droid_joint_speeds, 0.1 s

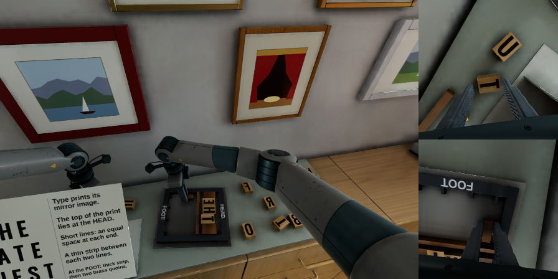R joints 67 9 -81 73 -117 94 -17, 664 -19 36, -2 -13 -99, 98 -18 0, 21. L joints 91 40 -118 88 -90 61 0, 664 296 58, 0 0 -100, -74 -67 0, 61. Torso joints 896. Base. Camera 167 -16 719, 77 -16 -62, -20 -98 1

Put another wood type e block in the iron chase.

[0.09, 0.05, 0.04, 0.14, 0.08, 0.12, 0.06, 0.84, 0.00, 0.00, 0.00, 0.00, 0.00, 0.00, 0.00, 0.52, 0.000, 0.000, 0.000, 0.00]
